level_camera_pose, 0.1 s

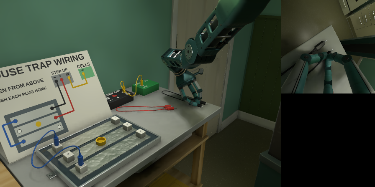R 261 490 1027, 46 76 -46, -34 -32 -88, 0, tips 0 -10 150, 1 1 146, -10 6 151. Camera 510, 0 40 92, 100 0 0
R565622507546576454466468412000t500500500i500500500m500500500

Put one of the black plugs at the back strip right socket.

R565620507546576454466468412016t499520487i485491489m528481476
